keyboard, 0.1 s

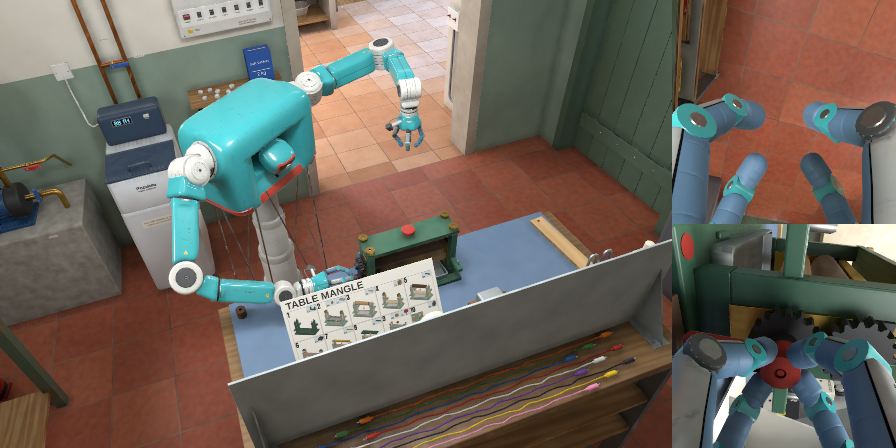R -52 1195 1053, 95 8 29, 25 -77 -59, 16, tips 0 -15 122, 12 0 121, 0 15 121, -19 0 123. L 174 1030 1526, 0 100 0, -98 0 18, 35, tips 0 24 123, 24 0 123, 0 -25 123, -24 0 123. Base. Camera 1292, -6 67 74, 100 8 0

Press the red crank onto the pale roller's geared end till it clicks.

R> a1 x15
